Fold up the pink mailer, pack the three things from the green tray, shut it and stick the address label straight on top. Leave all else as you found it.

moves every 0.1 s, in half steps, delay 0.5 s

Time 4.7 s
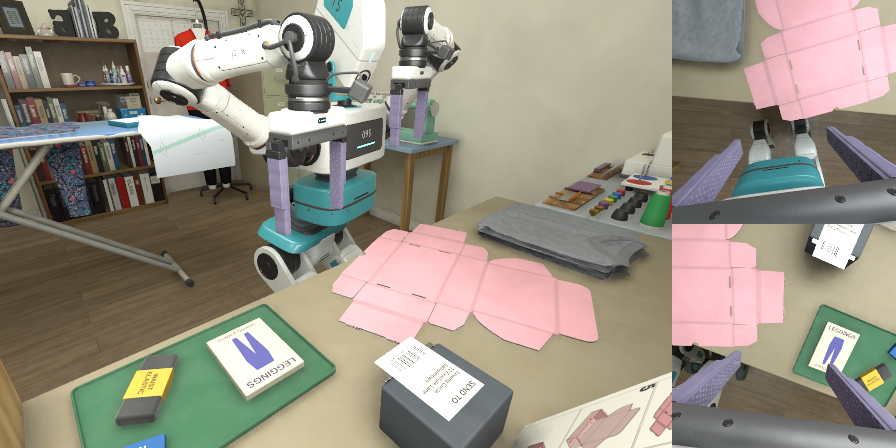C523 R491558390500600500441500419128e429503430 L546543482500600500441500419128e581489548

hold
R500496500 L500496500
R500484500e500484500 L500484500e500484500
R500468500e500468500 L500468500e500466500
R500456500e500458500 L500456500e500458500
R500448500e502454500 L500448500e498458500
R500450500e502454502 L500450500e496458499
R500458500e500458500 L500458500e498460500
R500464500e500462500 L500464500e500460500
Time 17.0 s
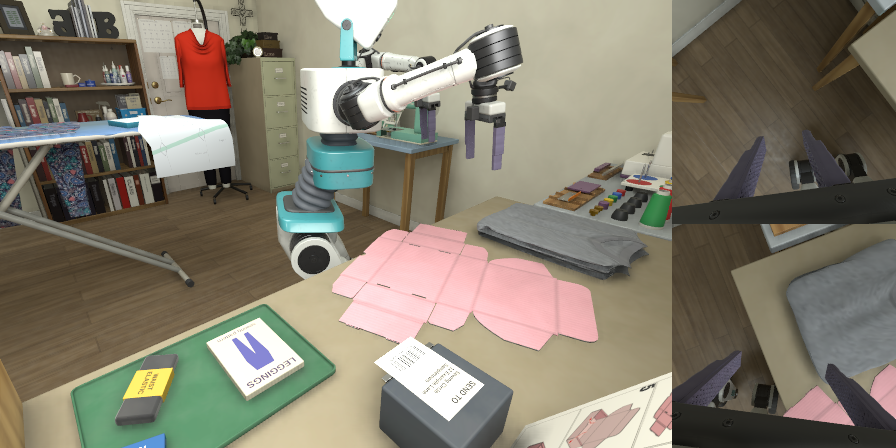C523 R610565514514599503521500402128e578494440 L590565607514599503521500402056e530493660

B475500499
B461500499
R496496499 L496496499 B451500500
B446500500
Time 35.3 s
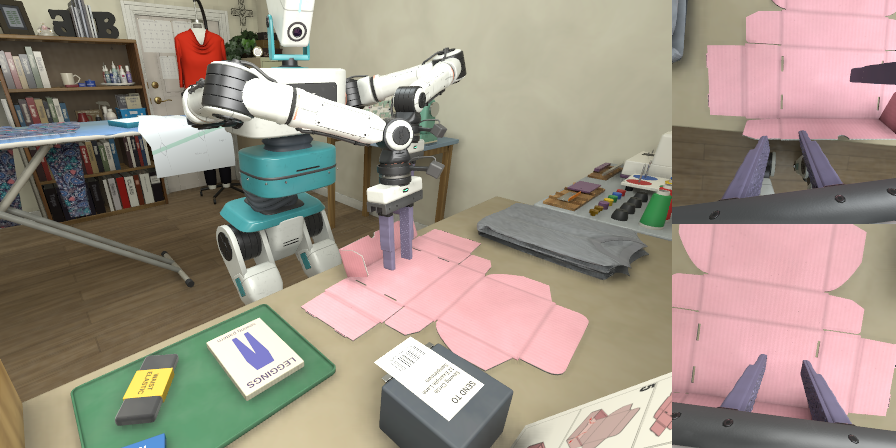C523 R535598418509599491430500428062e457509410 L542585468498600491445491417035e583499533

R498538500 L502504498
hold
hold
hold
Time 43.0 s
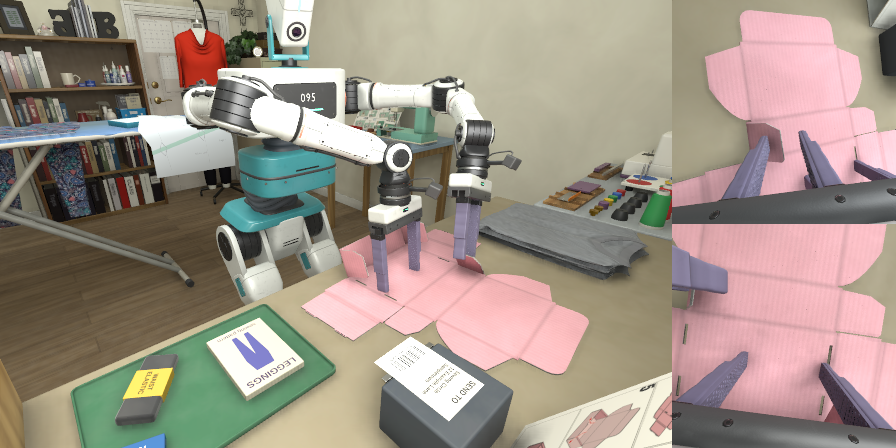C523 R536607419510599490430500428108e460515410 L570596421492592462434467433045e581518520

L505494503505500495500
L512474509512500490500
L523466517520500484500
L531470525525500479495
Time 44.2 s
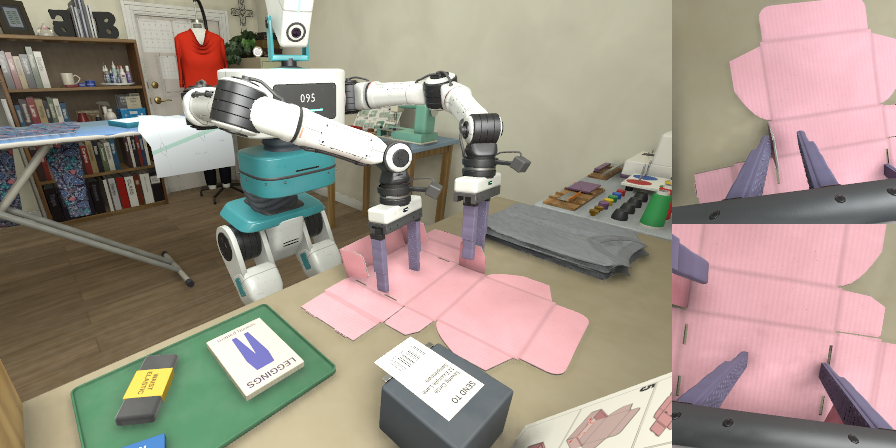C523 R536607419510599490430500428108e460515410 L577595425503599486431492428040e573514508

L500500502494500490500
L494494507487500485500
L486488515483500484500
L478484524485500486500
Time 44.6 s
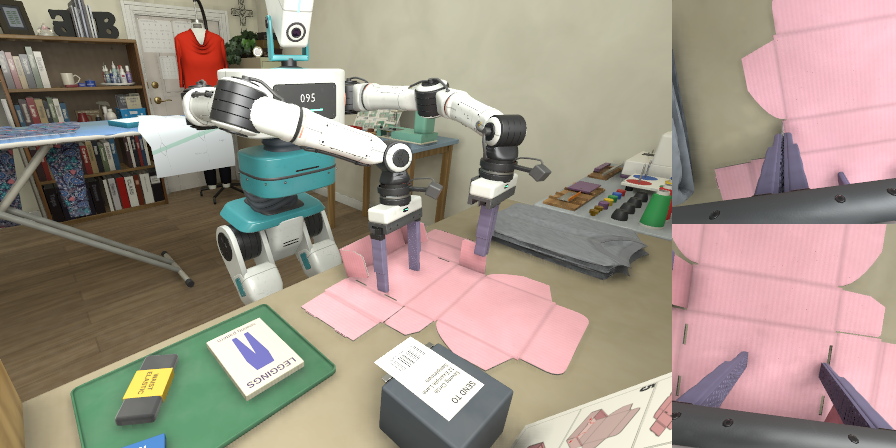C523 R536607419510599490430500428108e460515410 L582595428499600500430499429002e565519500

L468484534488500487500
R498534502502502500500 L459488538488502487500
L457496540488502489500e514462538
L455506539490502490500
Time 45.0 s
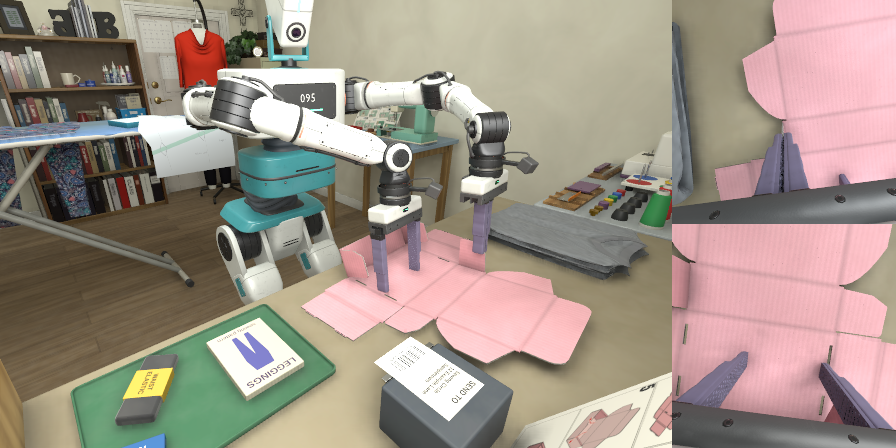C523 R536607419510599490430500428108e460515410 L581594429508599492430500428002e571514505

L457518538490502488500
L459526536490504488500
L467532530490504490500
L474534523490502490500
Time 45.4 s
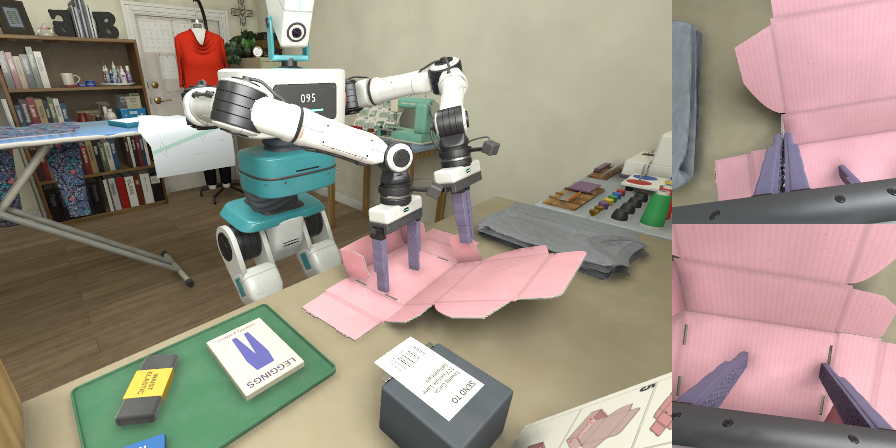C523 R536607419510599491431500427108e460515410 L576591434521596481431500428003e578505518

L480532518490502488500
L485532513488504487500
L495532511490514492500
L504530509493524494500
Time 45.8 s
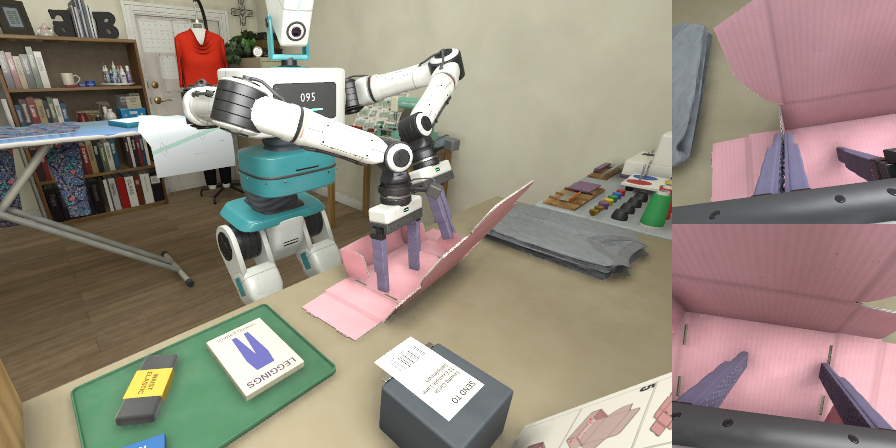C523 R536607419510599491431500427108e460515410 L568592442532589469431500428003e579500522

L505526505498518500500
L504522499503508503500
L503518495505502503500
hold
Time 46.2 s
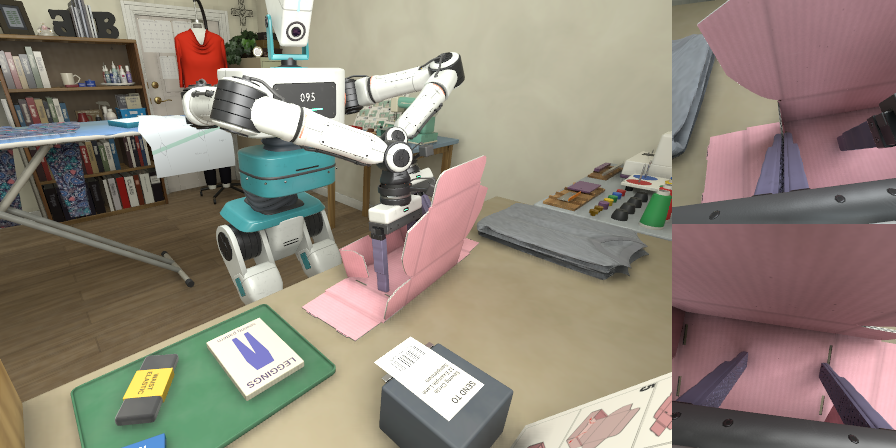C523 R536607419510599491431500427108e460515411 L564597446543579457429500430002e579503521

R496526501502504500460
R496484501505502503460 L508514492503500503500
R493434503509502504460 L512514490503498503500
R489394502510502502460
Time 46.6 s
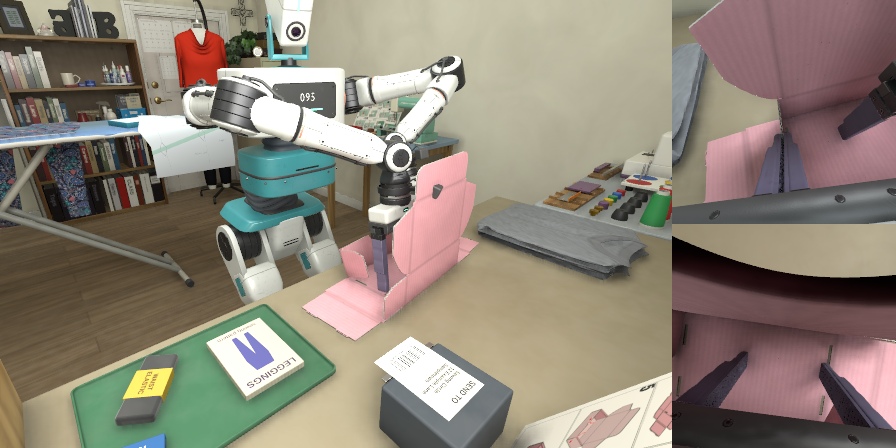C523 R536607419510599491431500427109e460515410 L564598448540577450422500437002e582505526

R472396508511500505460
R436434513511498505460e443460481
R406472510511498505460
R401498493509500506460
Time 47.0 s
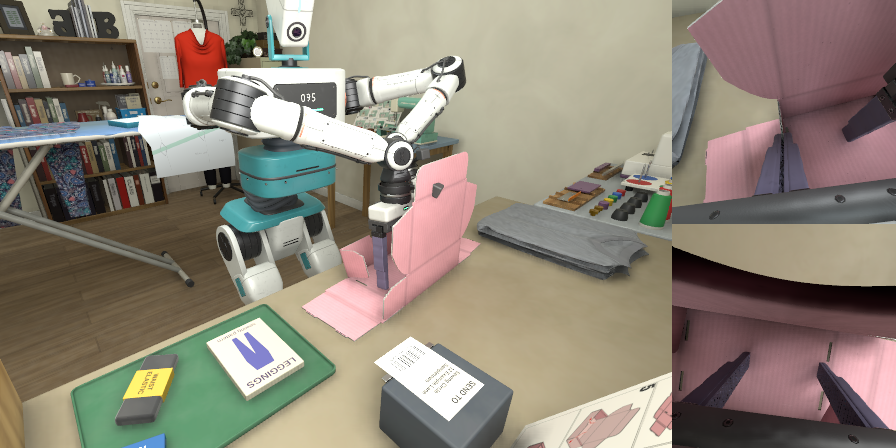C523 R535604420508599493431501428091e460515410 L565598447540577450422500437002e581505525

R417510476509500506474
R451510479
R483506492
hold
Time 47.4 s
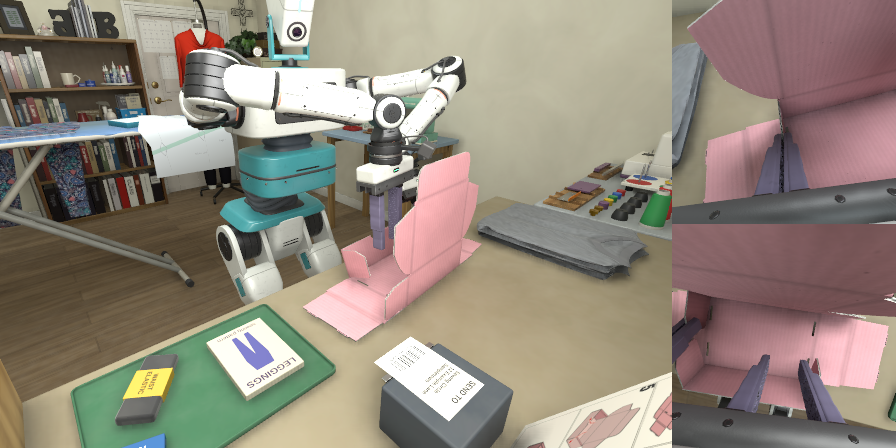C523 R525585421506600500431505427033e451505408 L565598447540577450422500437002e581505525

hold
R503510497
R504518493
R504522493
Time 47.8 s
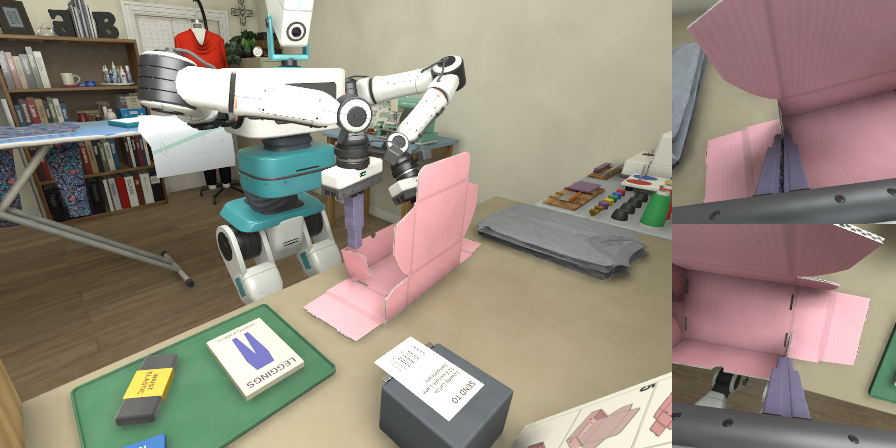C523 R510586418504600505431507428000e435505403 L565598447540577451422500437002e581505525

R505520497
R513520495
R523526487
R527532479
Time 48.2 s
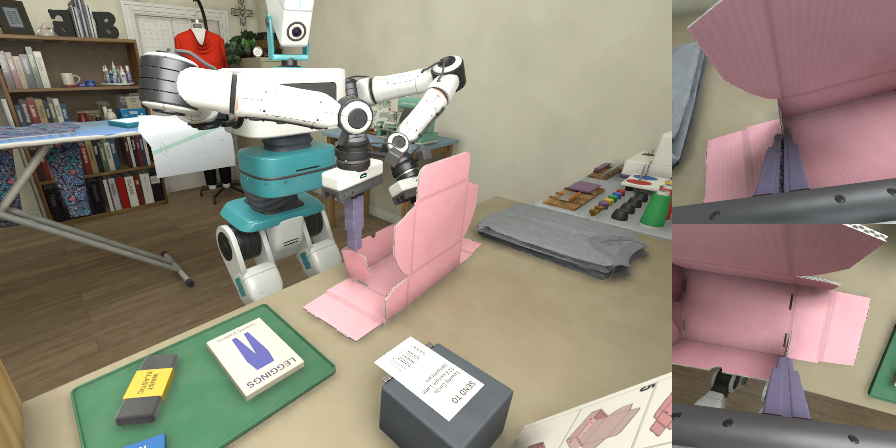C523 R511587418504600505431506428000e435506403 L565598447540577451422500437002e581505525

R522534482 L504516501500498500500
R512528490 L504520499497498497500
L505524497493498494500
R500522498 L507526495492498492500
